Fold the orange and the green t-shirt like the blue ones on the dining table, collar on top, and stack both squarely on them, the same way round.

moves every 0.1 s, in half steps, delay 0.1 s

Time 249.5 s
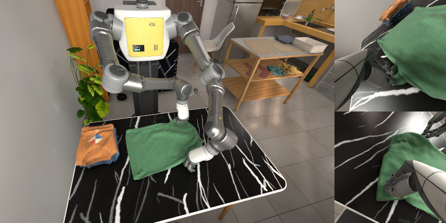C542 R528672428489586549519550416000t518548633i526557636m506548632r489555632e444589404 L537677351500600500597500523000t517459635i526444636m507445637r489448632e560598436

Rt501506497i498493497m500504502 Lt507452472
R499500502t500499500i499497499m500506503 Lt507452472
Lt507452472
Lt507452472
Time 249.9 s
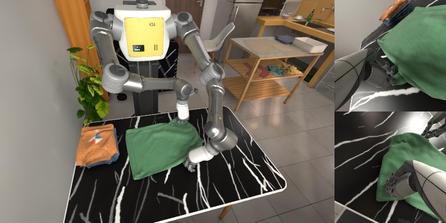C542 R528672428489586549519550416000t519549632i527558637m506549632r489556632e444589403 L537677351500600500597500523000t517459635i526444636m507445637r489448632e560598436

R497496503t500499500 Lt507452472
R498492506493498499500 Lt507452472
R496486507485498496500i499497499 Lt507452472
R495484512483500496500e507486498 Lt507452472
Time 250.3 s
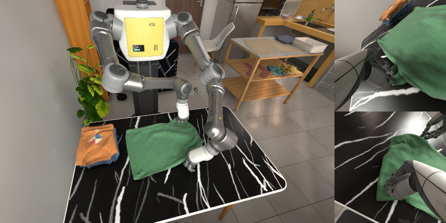C542 R528671428489588546521547414000t518549632i527558637m506549632r489556632e445589403 L537677351500600500597500523000t517459635i526444636m507445637r489448632e560598436

R495484512483500496500 Lt507452472
R497484513483500496500 Lt507452472
R497482510483500496500t500499500 Lt507452472
R497484513484500497500 Lt507452472
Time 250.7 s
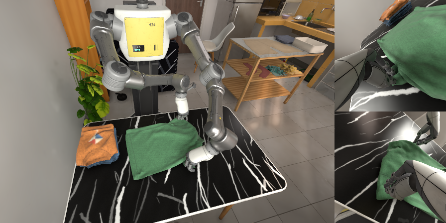C542 R527667430492594534522534409000t518549632i527558636m506549632r489556632e446586403 L537677351500600500597500523000t517459635i526444636m507445637r489448632e560598436

R497486513485500496500 Lt507452472
R496490507 Lt507452472
Rm500505503 Lt507452472
Lt507452472
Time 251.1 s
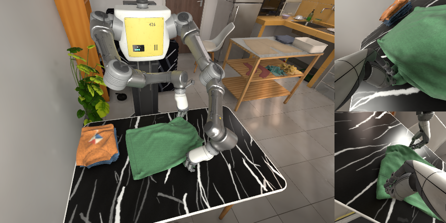C542 R527665431494597525522526406000t518548632i527557636m506549632r489556632e448585404 L537677351500600500597500523000t517459635i526444636m507445637r489448632e560598436

Lt507452472
R499500502497498500500m500505502 Lt507452472
R496504502493490496500 Lt507452472
R495508503487482494500 Lt507452472
R493510502485478493500 Lt507452472
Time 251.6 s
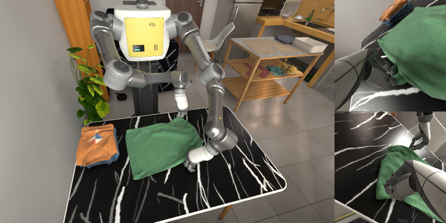C542 R527666431494597523526524406000t518548632i527557636m506553634r489556632e448585404 L537677351500600500597500523000t517459635i526444636m507445637r489448632e560598436

R493510502485478493500t500500499e495496496 Lt507452472
R492510504485478493500 Lt507452472
R492510501485478493500 Lt507452472
R492512501485478493500 Lt507452472
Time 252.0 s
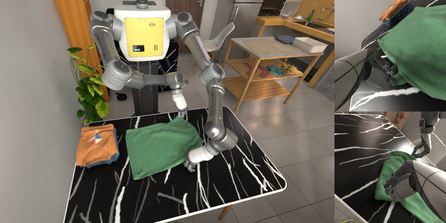C542 R526668431496599511542511410000t518546632i526557636m506554635r489556632e447584403 L537677351500600500597500523000t517459635i526444636m507445637r489448632e560599436

R492512504485480493500m500500501 Lt507452472
R493516502491486495500m500499500 Lt507452472
R497518500496494499500 Lt507452472
R497520500498498499500t500502500e500508503 Lt507452472
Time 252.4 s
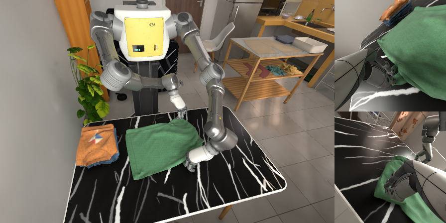C542 R525671431499600500555501416000t518546632i526556636m506554635r489556632e446586403 L537677351500600500597500523000t517459635i526444636m507445637r489448632e560599436

R499520502 Lt507452472
R497512500t502510498i498491498m500494499r500496500 Lt507452472
Rt505526489i495482493m500489496 Lt507452472
R499498502t509539477i492474487m499485492 Lt507452472
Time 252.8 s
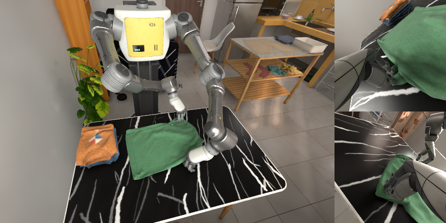C542 R525675431500600500555500417000t518547632i526556636m506553635r489555632e446588404 L537677351500600500597500523000t517459635i526444636m507445637r489448632e560599436

Rt509539476i490474486m499487492 Lt507452472
Rt508536477 Lt507452472
Rt508534478m499496498 Lt507452472
R499500502i490471485 Lt507452472
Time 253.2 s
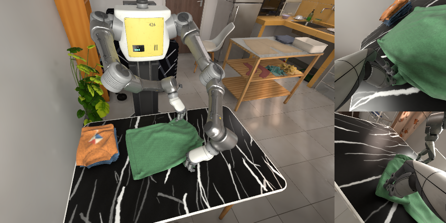C542 R525675431500600500555500417000t520555631i528557637m505541629r489552632e446588404 L537677351500600500597500523000t517459635i526444636m507445637r489448632e560599436

Rt504534478 Lt507452472
Rt504534478 Lt507452472
R497500500t504534478i490470485 Lt507452472
Rt504534478 Lt507452472
R499500502t504534478 Lt507452472
R499500502t504535478 Lt507452472
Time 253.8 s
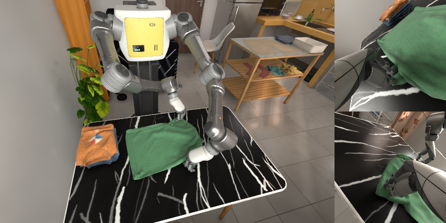C542 R525676431500600500555500417000t520555631i528558637m506542630r489552632e446588404 L537677351500600500597500523000t517459635i526444636m507445637r489448632e560599436

Rt504535478 Lt507452472
Rt504534477 Lt507452472
R499500502t504534477 Lt507452472
Rt504534477 Lt507452472
Rt504534477 Lt507452472
Rt504534477 Lt507452472
Rt504534477 Lt507452472
Rt504534477 Lt507452472
Rt504534477 Lt507452472
Rt504534477 Lt507452472
R497500500t504534477 Lt507452472
Rt504534477 Lt507452472
Rt504534477 Lt507452472
R500500500t504534477 Lt507452472
Rt504534477 Lt507452472
R499500502t504534477 Lt507452472
Rt504534477 Lt507452472
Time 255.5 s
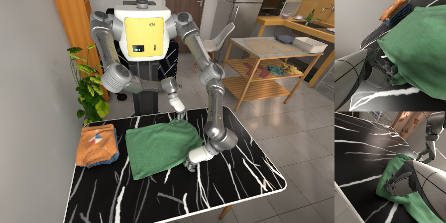C542 R525676431500600500555500417000t520555632i528558637m506542630r489552632e446589404 L537677351500600500597500523000t517459635i526444636m507445637r489448632e560599436

Rt504534477 Lt507452472
Rt504534477 Lt507452472
Rt504534477 Lt507452472
Rt504534477 Lt507452472
Rt504534477 Lt507452472
Rt504534477 Lt507452472
Rt504534477 Lt507452472
Rt504534477 Lt507452472
Rt504534477 Lt507452472
Rt504534477 Lt507452472
Rt504534477 Lt507452472
Rt504534477 Lt507452472
Rt504534477 Lt507452472
Rt504534477 Lt507452472
Rt504534477 Lt507452472
Rt504534477 Lt507452472
Rt504534477 L499494502t507452472
Rt504534477 L500488497500496500500t507452472
Rt504534477 L501484493498492499500t507452472
Rt504534477 L502482491497490497500t507452472
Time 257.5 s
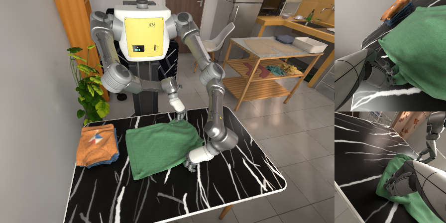C542 R525676431500600500555500417000t520556632i528558637m506542630r489552632e446589404 L537675350500600500597500525000t517459635i526444636m507445637r489448632e560598435

Rt504534477 L503482490496488499500t507452472
Rt504534477 L506486489496486499500t507452472
Rt504534477 L507488488497484497500t507452472
Rt504534477 L505490488497482497500t507452472
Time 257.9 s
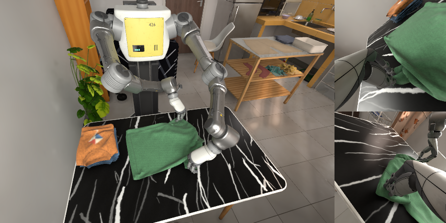C542 R525676431500600500555500417000t520556632i528558637m506542630r489552632e446589404 L538673347501600498594500535000t517459635i526444636m507445637r489448632e563598437

Rt504534477 L503488487494482498500t507452472
Rt504534477 L507490488494484498500t507452472
Rt504534477 L507490488494484498500t507452472
Rt504534477 L505490488494482498500t507452472
